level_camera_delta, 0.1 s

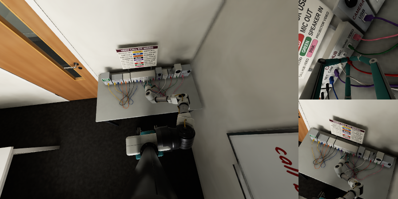R -29 1156 684, -10 50 86, 6 87 -49, 10, tips 0 -8 197, 11 5 199, -12 5 198. Base. Camera 1203, 0 93 36, 100 0 0

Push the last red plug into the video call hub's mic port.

R499500507500500500490t500502499i490498497m509499497 B500500500
